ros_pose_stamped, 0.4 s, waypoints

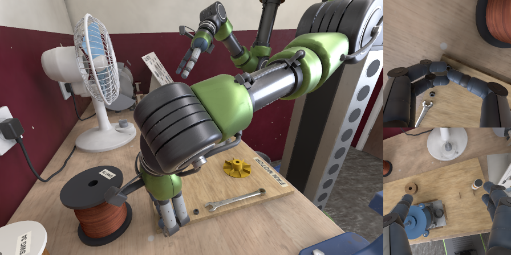R 546 -66 219, 58 -2 -82, -17 -98 -10, 122, tips 0 -70 145, 12 69 147, -12 69 147. L 705 322 13, 0 0 -100, 30 -95 0, 0, tips 0 9 128, 12 -9 131, -12 -3 128. Base. Camera 721 562 322, -27 -86 -44, -95 32 -3
right_pose: {position: {x: 0.5459, y: -0.0661, z: 0.2189}, orientation: {x: -0.948, y: 0.097, z: -0.301, w: 0.022}}
right_gripper: {position: 0.1216}
right_thumb: {thumb_x: 0.0000, thumb_y: -0.0699, thumb_z: 0.1455}
right_index: {index_x: 0.0115, index_y: 0.0687, index_z: 0.1469}
right_middle: {middle_x: -0.0115, middle_y: 0.0688, middle_z: 0.1465}
left_pose: {position: {x: 0.7049, y: 0.3217, z: 0.0126}, orientation: {x: 0.988, y: 0.152, z: 0.002, w: 0.000}}
left_gripper: {position: 0.0000}
left_thumb: {thumb_x: 0.0000, thumb_y: 0.0089, thumb_z: 0.1282}
left_index: {index_x: 0.0115, index_y: -0.0090, index_z: 0.1311}
left_middle: {middle_x: -0.0115, middle_y: -0.0026, middle_z: 0.1282}
base: {forward: 0.0000, left: 0.0000, turn_left: 0.000}

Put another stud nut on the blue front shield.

right_pose: {position: {x: 0.5463, y: -0.0655, z: 0.2188}, orientation: {x: -0.948, y: 0.097, z: -0.301, w: 0.022}}
right_gripper: {position: 0.1214}
right_thumb: {thumb_x: 0.0000, thumb_y: -0.0698, thumb_z: 0.1455}
right_index: {index_x: 0.0115, index_y: 0.0686, index_z: 0.1469}
right_middle: {middle_x: -0.0115, middle_y: 0.0696, middle_z: 0.1465}
left_pose: {position: {x: 0.6549, y: 0.2831, z: 0.0456}, orientation: {x: 0.989, y: 0.148, z: 0.001, w: 0.000}}
left_thumb: {thumb_x: 0.0000, thumb_y: 0.0032, thumb_z: 0.1252}
left_index: {index_x: 0.0115, index_y: -0.0017, index_z: 0.1270}
left_middle: {middle_x: -0.0115, middle_y: -0.0026, middle_z: 0.1284}
